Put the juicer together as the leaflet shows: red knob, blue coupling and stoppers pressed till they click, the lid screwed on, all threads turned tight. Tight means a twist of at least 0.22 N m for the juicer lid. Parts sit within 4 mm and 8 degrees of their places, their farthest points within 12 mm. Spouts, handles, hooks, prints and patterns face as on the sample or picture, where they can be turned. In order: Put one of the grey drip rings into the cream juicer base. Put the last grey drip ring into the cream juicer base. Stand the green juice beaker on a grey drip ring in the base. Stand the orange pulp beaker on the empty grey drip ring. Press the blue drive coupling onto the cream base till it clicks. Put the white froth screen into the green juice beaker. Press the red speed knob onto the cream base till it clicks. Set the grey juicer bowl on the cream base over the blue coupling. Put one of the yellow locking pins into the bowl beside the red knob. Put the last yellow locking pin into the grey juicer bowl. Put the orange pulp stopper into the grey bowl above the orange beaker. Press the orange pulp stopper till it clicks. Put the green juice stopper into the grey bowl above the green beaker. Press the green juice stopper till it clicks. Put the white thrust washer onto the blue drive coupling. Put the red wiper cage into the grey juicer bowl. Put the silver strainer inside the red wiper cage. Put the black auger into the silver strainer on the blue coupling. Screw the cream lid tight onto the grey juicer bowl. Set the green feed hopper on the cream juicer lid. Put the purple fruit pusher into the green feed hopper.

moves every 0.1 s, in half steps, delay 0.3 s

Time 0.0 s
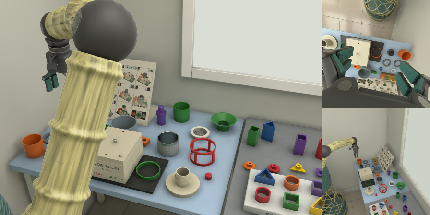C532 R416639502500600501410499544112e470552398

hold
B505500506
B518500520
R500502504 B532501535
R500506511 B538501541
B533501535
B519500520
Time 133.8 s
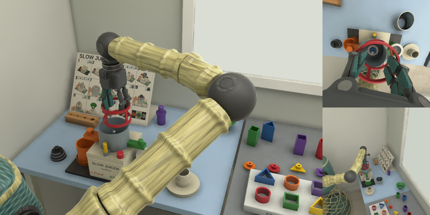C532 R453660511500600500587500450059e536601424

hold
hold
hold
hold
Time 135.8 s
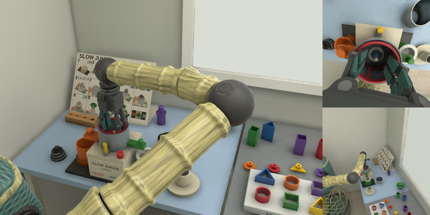C532 R450681510500600500587500450059e538608429

hold
hold
R500500498500500500490
R498500499500500500490
R498498500500500500490
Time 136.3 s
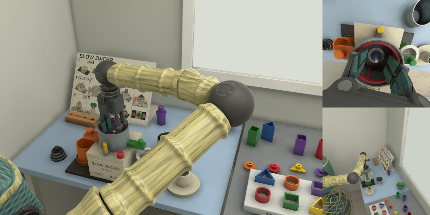C532 R451683510500600500587500450059e538609429

R500498500500500500494
R500500500
hold
hold
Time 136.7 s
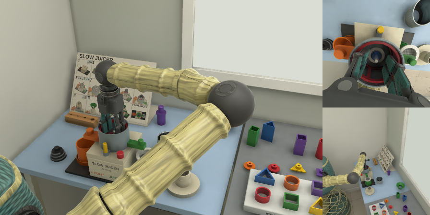C532 R450683510499600500587500450043e538609429

hold
R500482500
R500462500
R505438503e497480486
R515426509500500500497e498480484
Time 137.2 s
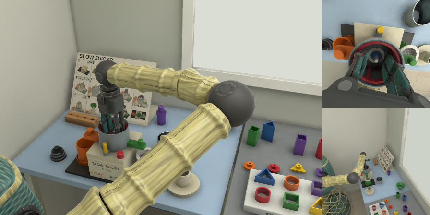C532 R450683510499600500587500450044e538609429

R545448524e508494482
R576482538500500500493e518514483
R592504547e523526486
R594510546e520526489
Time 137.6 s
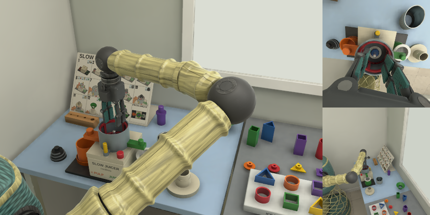C532 R453669511499600500587501450041e537605426

R589520543e516526492
R583534543501500498494e516530498
R578552540e515534502
R571568537e516538504
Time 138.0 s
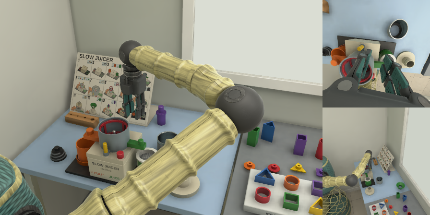C532 R473670520499600500587501450035e542609423

R562578532e514540507
R552584526501500498496e512540507
R550586524e511542510
R547582523
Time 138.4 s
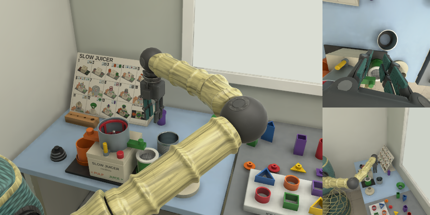C532 R487680528499600500587501450029e545617423

R536564520500500500500
R522542513
R510518506
hold
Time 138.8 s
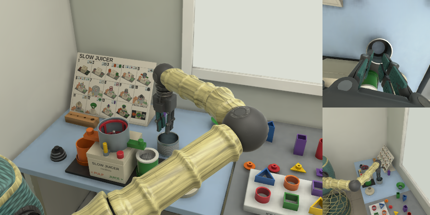C532 R500700534500600500587500450025e547625425

hold
hold
R496508499
R496522499
